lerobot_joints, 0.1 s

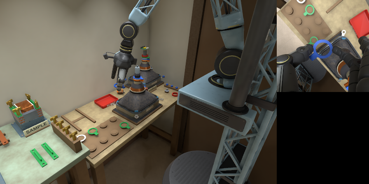R joints -22 14 18 130 -2 23 76, 468 343 244, 14 19 -97, 81 -58 0, 46, tips 0 -36 176, 30 96 176, 0 33 177, -30 94 176. Torso joints 478. Camera -208 834 646, 64 -60 -48, -69 -73 -1
{"j1.pos": -21.9, "j2.pos": 14.5, "j3.pos": 17.9, "j4.pos": 129.8, "j5.pos": -1.7, "j6.pos": 23.1, "j7.pos": 75.8, "grip.pos": 30, "thumb_x.pos": 0.0, "thumb_y.pos": -35.8, "thumb_z.pos": 175.6, "index_x.pos": 30.3, "index_y.pos": 95.9, "index_z.pos": 176.2, "middle_x.pos": 0.0, "middle_y.pos": 33.4, "middle_z.pos": 177.5, "ring_x.pos": -30.3, "ring_y.pos": 94.1, "ring_z.pos": 175.9, "t1.pos": 478.3}

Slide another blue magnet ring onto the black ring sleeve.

{"j1.pos": -15.0, "j2.pos": 10.2, "j3.pos": 19.6, "j4.pos": 130.2, "j5.pos": 2.8, "j6.pos": 27.7, "j7.pos": 67.2, "grip.pos": 20, "thumb_x.pos": 0.0, "thumb_y.pos": -30.8, "thumb_z.pos": 174.8, "index_x.pos": 30.3, "index_y.pos": 95.8, "index_z.pos": 176.3, "middle_x.pos": 0.0, "middle_y.pos": 25.8, "middle_z.pos": 175.9, "ring_x.pos": -30.3, "ring_y.pos": 94.2, "ring_z.pos": 175.8, "t1.pos": 478.4}
